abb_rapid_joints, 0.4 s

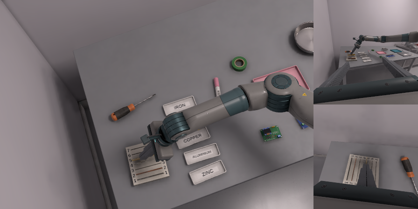R joints 73 29 -76 74 -111 61 10, 829 -142 71, 43 28 -86, 56 -83 1, 0. L joints 12 48 13 116 -61 75 -31, 510 282 270, 27 -94 -19, -92 -32 25, 128. Torso joints 734. Camera 549 121 1304, 23 -35 -91, -93 -35 -10
T_ROB_R: MoveAbsJ [73.2,29.4,-75.6,74.4,-111.5,60.7,10.0], vmax, fine, tool0;
T_ROB_R: g_MoveTo 0.0;
T_ROB_L: MoveAbsJ [12.1,47.9,13.1,115.6,-61.1,74.7,-30.6], vmax, fine, tool0;
T_ROB_L: g_MoveTo 128.0;
Set_torso [733.5];

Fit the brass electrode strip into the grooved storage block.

T_ROB_R: MoveAbsJ [71.6,28.7,-76.5,77.5,-114.5,60.1,14.3], vmax, fine, tool0;
